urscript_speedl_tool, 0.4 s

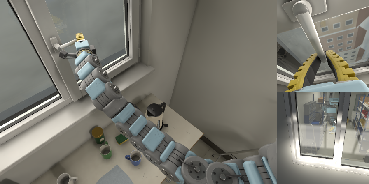R -261 422 679, -36 1 93, 0 -100 1, 13. Base. Camera 2040, 1 76 65, 100 -2 0

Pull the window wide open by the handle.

speedl(in_tool([-0.039, 0.001, -0.061, 0.01, 0.16, 0.01]), a=5)
rq_move(240)
set_base([0.000, 0.000, 0.000])
